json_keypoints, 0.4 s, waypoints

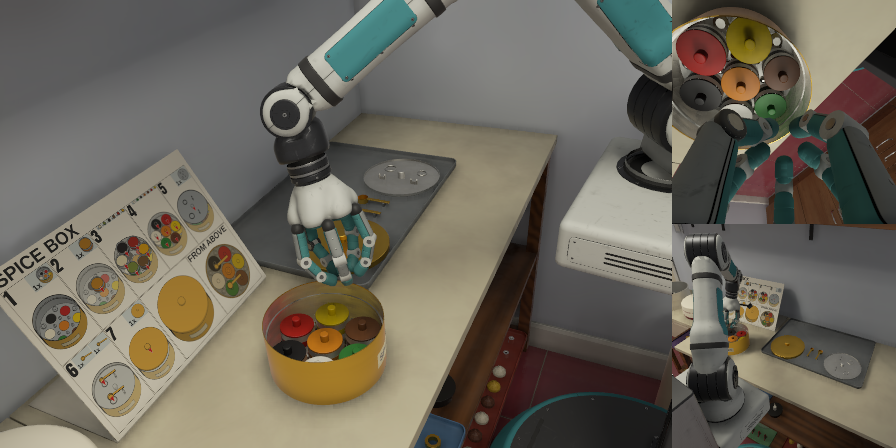R 427 382 175, -31 6 -95, -93 20 31, 28, tips 0 -22 146, 21 -7 146, 13 18 146, -13 18 147, -21 -7 147. Base. Camera 1 960 708, 51 -68 -53, -83 -55 -9
{"arm": {"points": [463.5, 375.3, 288.9, 449.1, 377.5, 167.4, 404.6, 386.9, 182.3], "thumb": [0.0, -21.7, 146.4], "index": [20.8, -7.1, 146.4], "middle": [12.9, 17.6, 146.4], "ring": [-13.1, 18.1, 146.7], "little": [-20.7, -6.6, 146.6]}, "base": [0.0, 0.0, 0.000]}

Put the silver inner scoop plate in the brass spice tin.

{"arm": {"points": [465.5, 353.9, 310.4, 456.0, 355.4, 188.4, 411.0, 367.6, 201.7], "thumb": [0.0, -21.5, 146.3], "index": [20.9, -7.1, 146.4], "middle": [12.5, 17.6, 146.5], "ring": [-12.8, 17.7, 146.1], "little": [-20.5, -6.9, 146.9]}, "base": [0.0, 0.1, 0.000]}
